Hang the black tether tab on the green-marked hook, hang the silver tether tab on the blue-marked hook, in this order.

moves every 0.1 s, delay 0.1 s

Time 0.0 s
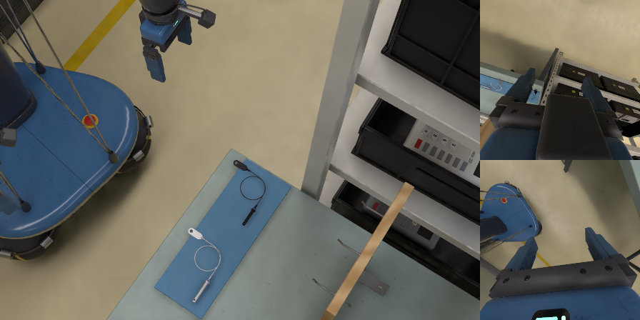C568 R391823367522598498549488414094e324791421 L465823436505599484545512588094e404791494

hold
B502499500
B508497500
B516493500
B524490500
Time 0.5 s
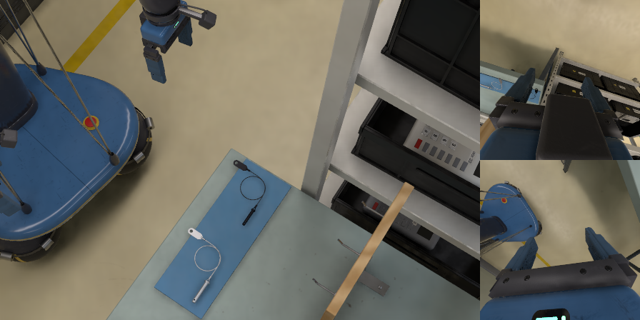C568 R392823365522598498549487414094e325791418 L466823433506599484545512588094e406791490

B529488499
B533487499
B534486500
B534486500
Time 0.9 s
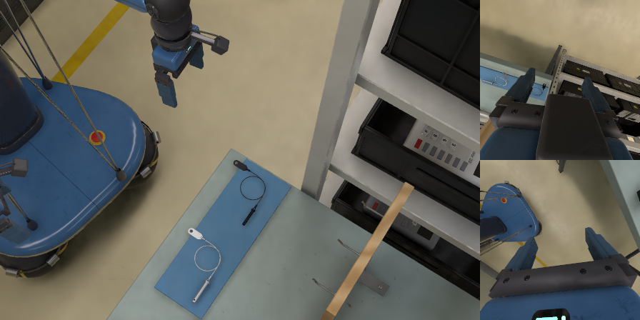C568 R399823350522598498549488413094e332791404 L474824418505599484546512588094e413791477

B531487499
B526489499
B520492500
B513495500
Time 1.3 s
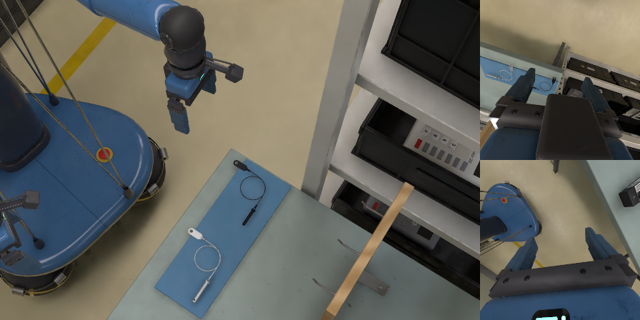C568 R404824338522598498548488413094e337791393 L479824406505599485546511588094e418791465

hold
hold
hold
hold
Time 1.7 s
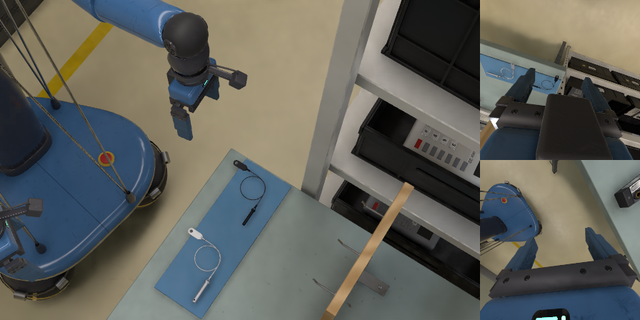C568 R405823338522598498548487413094e338791392 L479823406505599484546512588094e419791464

hold
hold
L501501498
L502501499499500498490
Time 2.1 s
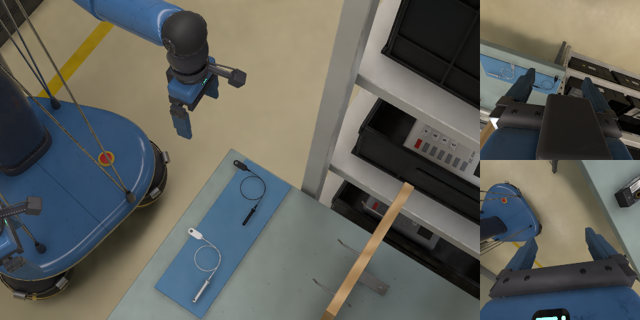C568 R405823337522598498548488413094e338791392 L480824405505599484546512588094e419791464

L505503497498501494500
L509507493497502491471
L513513489494503485500
L517518486493503481460
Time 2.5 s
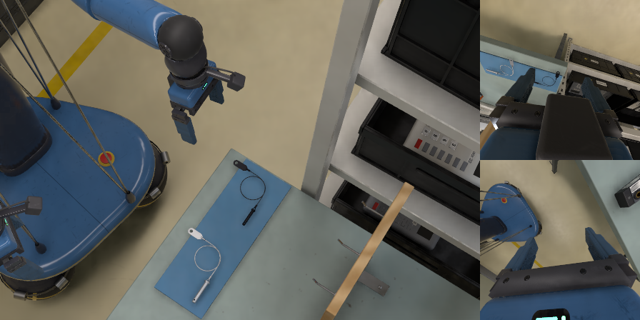C568 R405823337522598498548487413094e338791392 L484827402519596479550509586083e415791466

L518521485493502479464
L516521486493502479469
L511518490493502482500
L506513494495501487496
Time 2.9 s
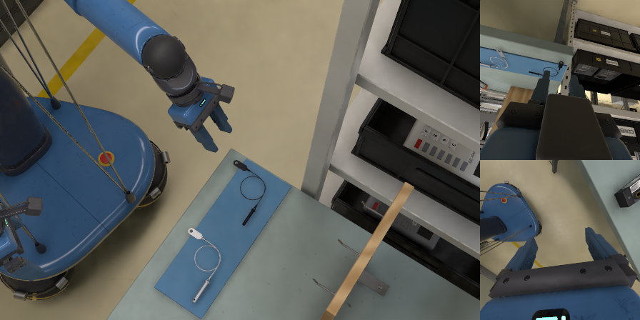C568 R405823337522598498548488413094e338791392 L490836396544584470554502584038e409791472

L503507498497500492500
L501503499
hold
hold
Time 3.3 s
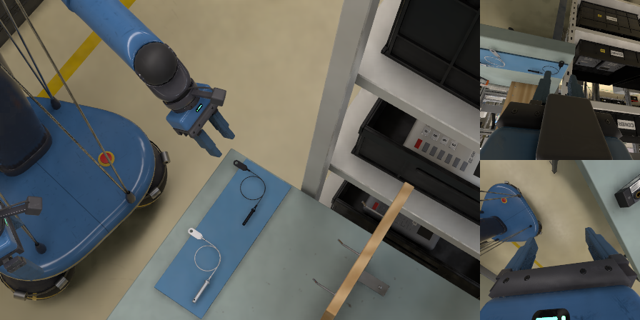C568 R405823337522598498548487413094e338791392 L491838396550580467554500584036e408790474

hold
hold
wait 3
L502502499
L504505498500500500496
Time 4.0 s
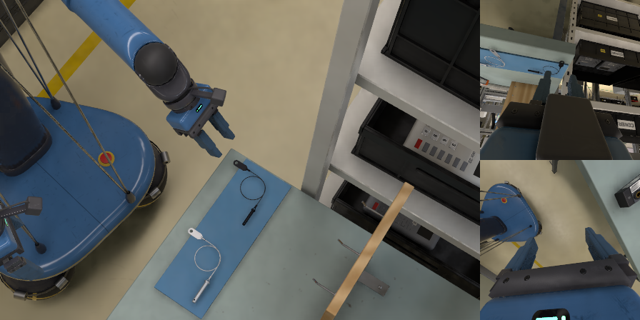C568 R405823337522598498548488413094e338791392 L491838396550580467554500584036e408790474

L507508496
L510512494500501499491
L513515493
L514516493500500500496
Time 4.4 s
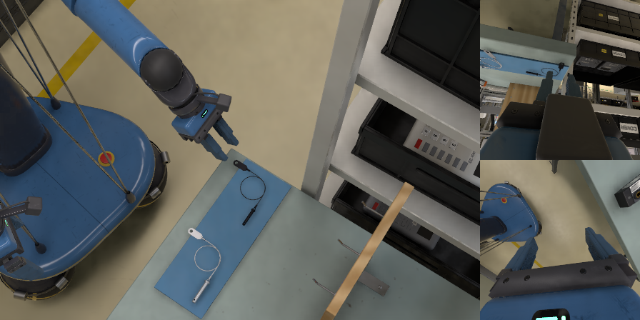C568 R405823337522598498548487413094e338791392 L495843393551580467555500584027e411791470

L513515493
L510513494
L507509496
L504506498
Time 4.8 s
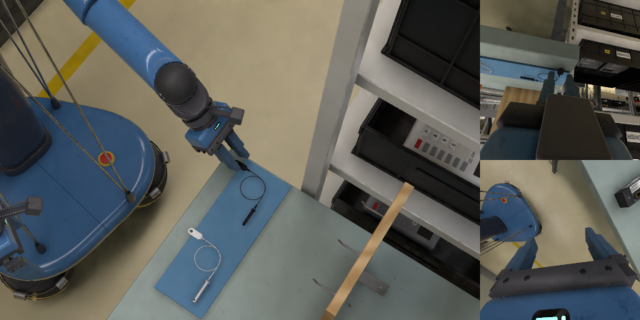C568 R405823337522598498548488413094e338791392 L500849391550580467555500584023e415791466

L502503499
L501502499500500500497
hold
hold
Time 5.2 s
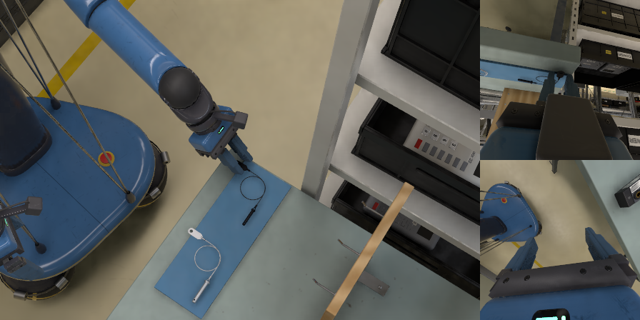C568 R405823337522598498548487413094e338791392 L501851390550580467555500584023e416791465

L500500501500500500477
hold
hold
L499500500
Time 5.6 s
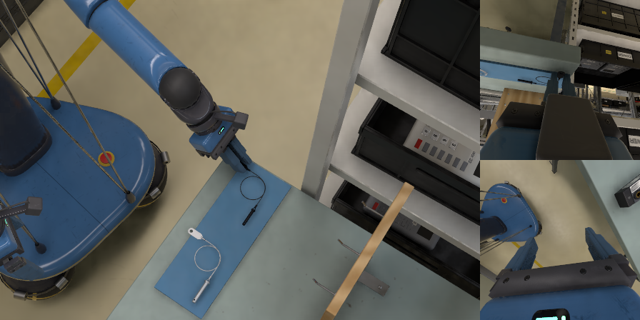C568 R405823337522598498548488413094e338791392 L501851390551580467555500584012e416791465

hold
hold
L500500500
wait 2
L500499500
L500498500
L500495499499499500500
L501492499498497501500
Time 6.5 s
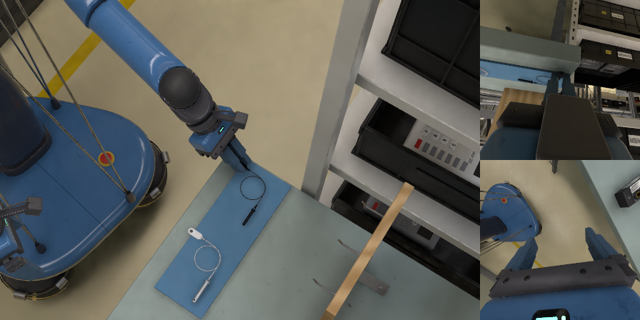C568 R405823337522598498548488413094e338791392 L501850390551580467554500584012e416791466

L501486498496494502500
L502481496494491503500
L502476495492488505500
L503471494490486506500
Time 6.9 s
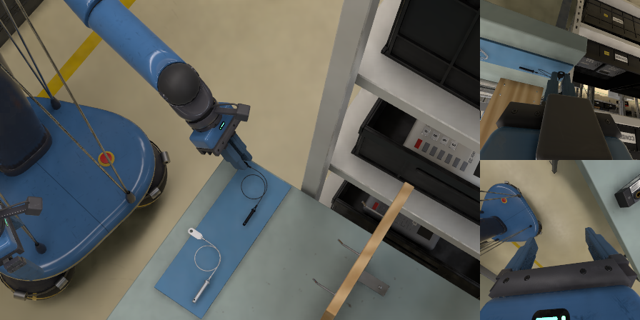C568 R405823337522598498548488413094e338791392 L502842389551579467542511590012e416791465

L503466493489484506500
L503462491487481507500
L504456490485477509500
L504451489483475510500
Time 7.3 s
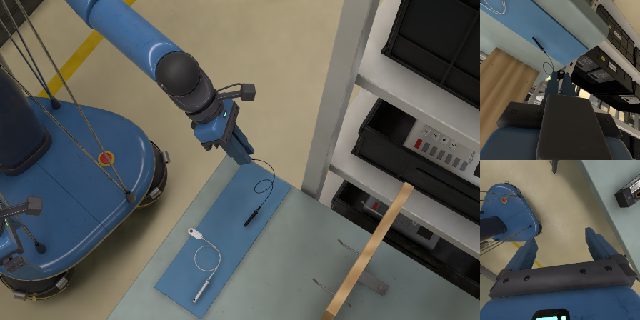C568 R405823337522598498548488413094e338791392 L503825385552578466512533594012e419790463

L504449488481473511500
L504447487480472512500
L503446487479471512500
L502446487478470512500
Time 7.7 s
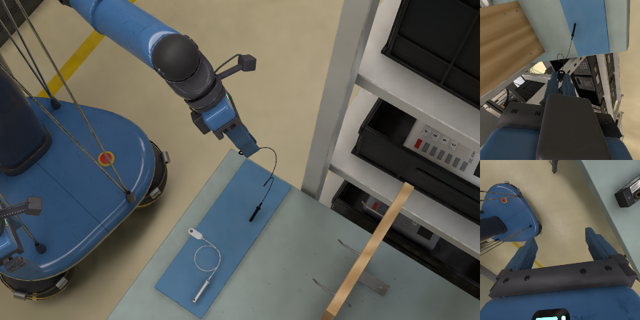C568 R405823337522598498548488413094e338791392 L505802379554576465467558575012e425789455

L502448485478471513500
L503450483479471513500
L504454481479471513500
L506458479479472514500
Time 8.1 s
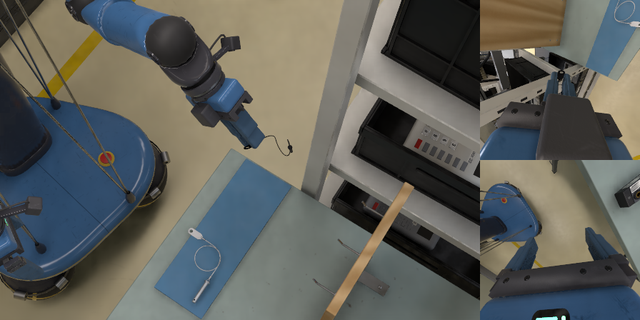C568 R405823337522598498548487413094e338791392 L506780372556575464431566530012e434785442

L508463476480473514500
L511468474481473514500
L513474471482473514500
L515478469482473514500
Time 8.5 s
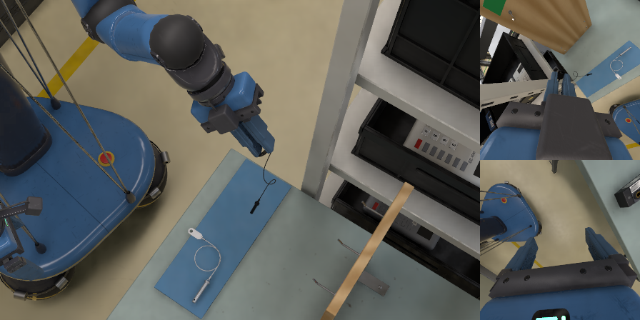C568 R405823337522598498548487413094e338791392 L511765361554576465416550480012e444776428

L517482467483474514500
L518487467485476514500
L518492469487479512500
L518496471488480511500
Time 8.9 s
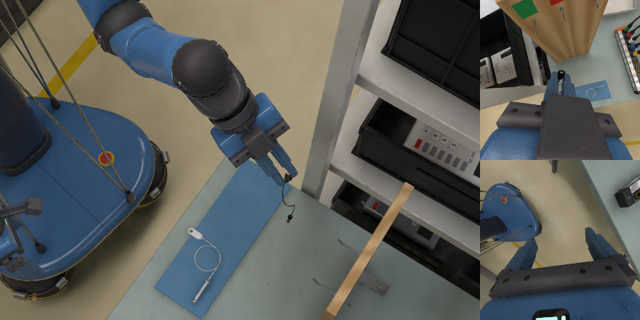C568 R405823337522598498548487413094e338791392 L519760346551579467424525440012e452764416

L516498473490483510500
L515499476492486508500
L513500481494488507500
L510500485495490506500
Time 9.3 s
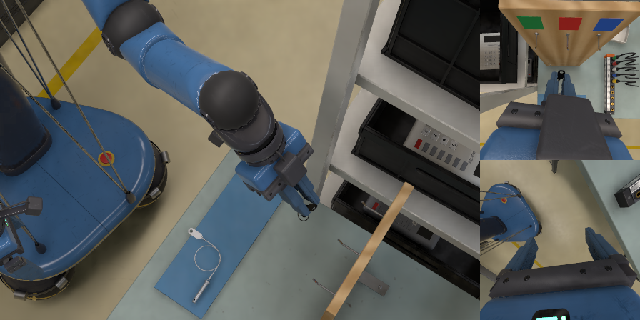C568 R405823337522598498548487413094e338791392 L526759336548582469438507422012e458753409

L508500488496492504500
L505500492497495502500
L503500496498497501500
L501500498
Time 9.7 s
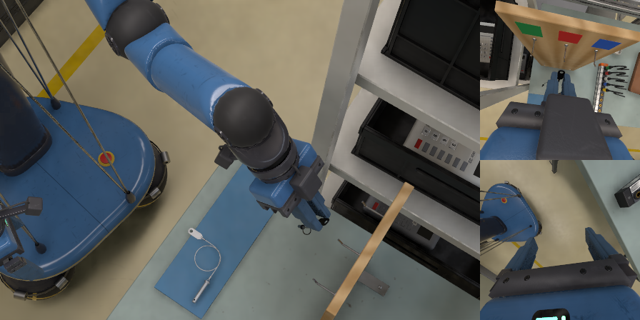C568 R405823337522598498548488413094e338791392 L529759332547583469445500416012e459749406

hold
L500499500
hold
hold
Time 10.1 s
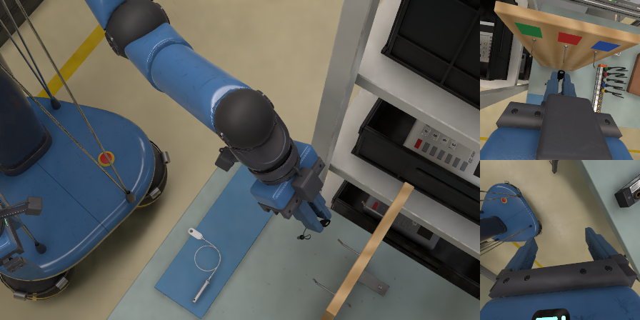C568 R405823337522598498548488413094e338791392 L529759331547583469445500416012e459749406

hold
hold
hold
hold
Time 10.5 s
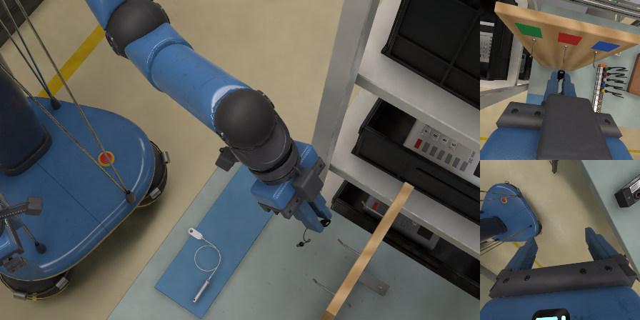C568 R405823337522598498548488413094e338791392 L529759331547583469445500416012e459749406

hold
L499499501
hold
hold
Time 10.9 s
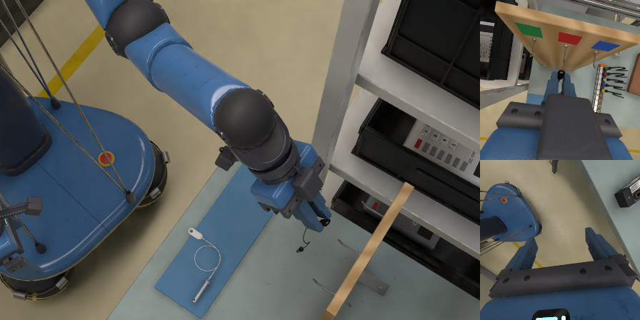C568 R405823337522598498548488413094e338791392 L529759332547583469445500416012e459749406

hold
hold
hold
hold
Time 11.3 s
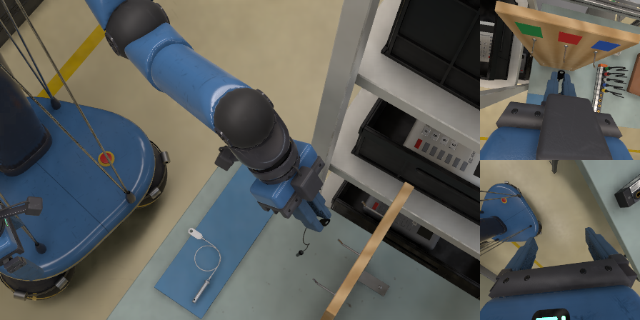C568 R405823337522598498548488413094e338791392 L529759332547583469445500416012e459749406

hold
hold
hold
hold
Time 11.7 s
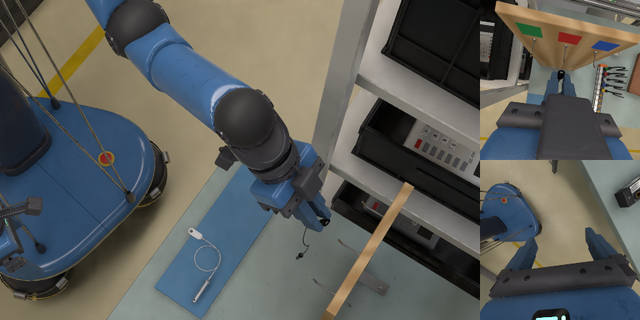C568 R405823337522598498548488413094e338791392 L529759332547583469445500416012e459749406

hold
hold
hold
hold
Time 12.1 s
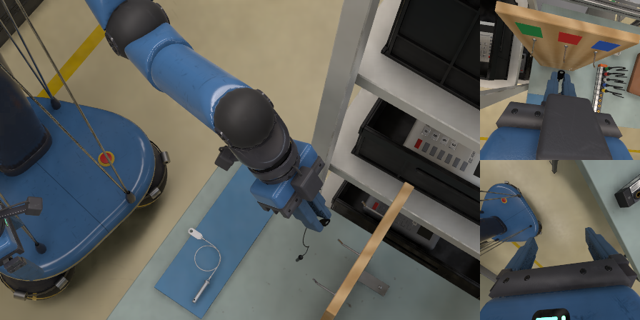C568 R405823337522598498548488413094e338791392 L529759332547583469445500416012e459749406

hold
hold
hold
hold
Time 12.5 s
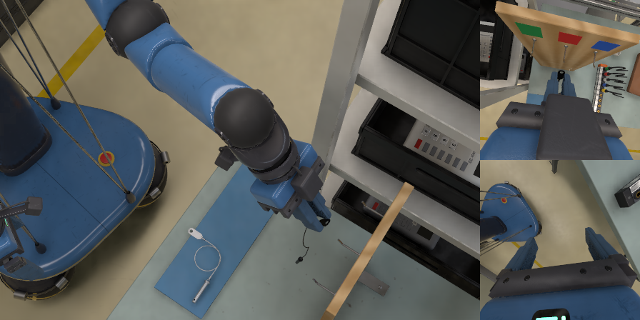C568 R405823337522598498548488413094e338791392 L529759332547583469445500416012e459749406

hold
hold
hold
hold
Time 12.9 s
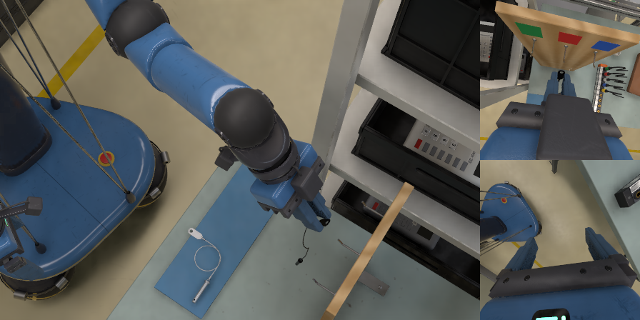C568 R405823337522598498548488413094e338791392 L529759332547583469445500416012e459749406

hold
hold
hold
hold
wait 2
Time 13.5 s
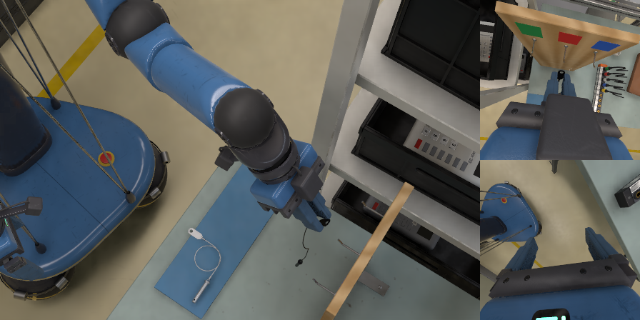C568 R405823337522598498548488413094e338791392 L529759332547583469445500416012e459749406

hold
L502500502
L504501504499500499500
L507503506498500497500
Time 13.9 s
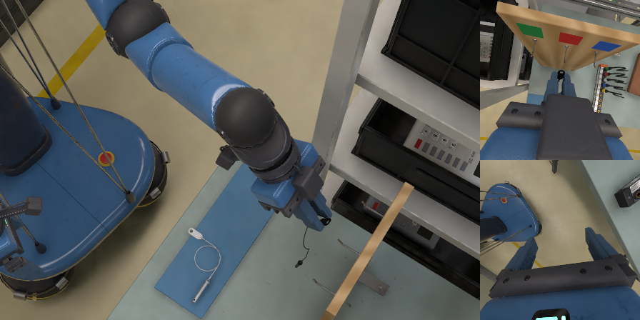C568 R405823337522598498548488413094e338791392 L529759332548582469445500416012e460749407

L510504508497500495500
L512504510496500495500
L512504511496500495500
L512504511497500495500
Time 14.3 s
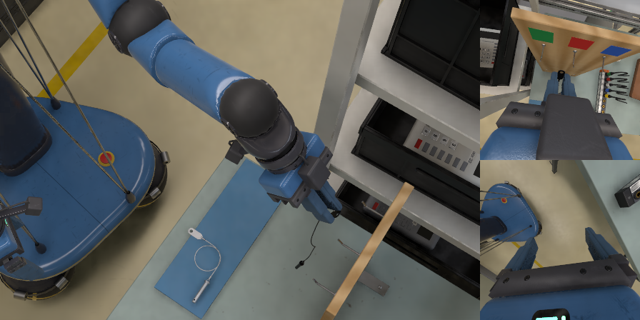C568 R405823337522598498548488413094e338791392 L534761337553577465445500416012e459755412

L511504510497500495500
L510503509
L509504509499500499500
L508502507
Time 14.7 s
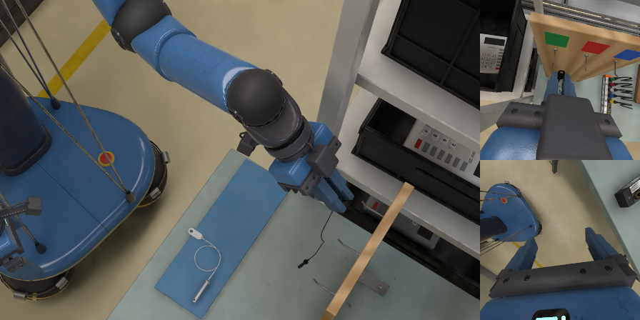C568 R405823337522598498548488413094e338791392 L539763341557573463445500416012e460758415

L507502506
L507503504
L506504502
L504504500
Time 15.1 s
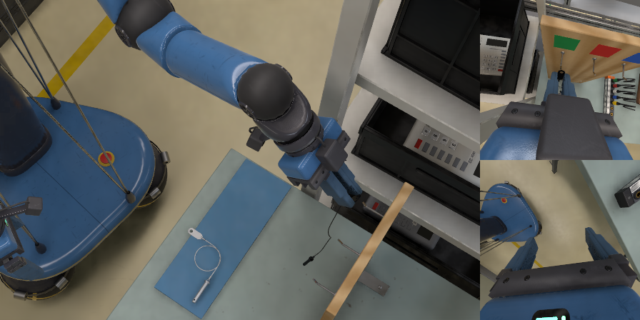C568 R405823337522598498548488413094e338791392 L542764343557573463445500416012e461759417

L503504498
L503504497
L504504497
L504504498
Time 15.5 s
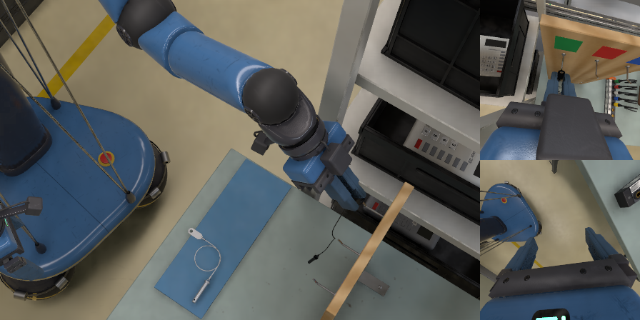C568 R405823337522598498548488413094e338791392 L544767341557573463445500416012e461758416

L504503498
L504502497499500498500
L504502497497500496500
L504502497496500494500
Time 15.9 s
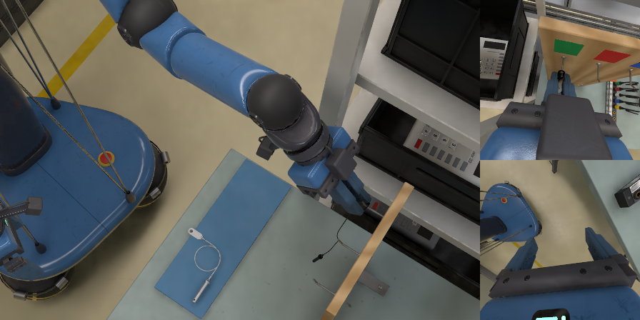C568 R405823337522598498548488413094e338791392 L546768340559571461445500416012e461758417

L505500497495500492500
L504501497494500491500
L504501498494500491500
L503500498496500493500
